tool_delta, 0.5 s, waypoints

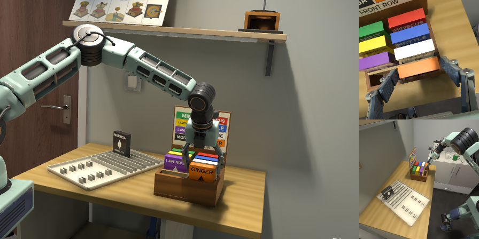R 108 371 1023, 13 89 44, 96 0 -28, 99. Base. Camera 503, 2 21 98, 100 -8 0

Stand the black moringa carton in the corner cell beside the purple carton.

R529473477 B500500500
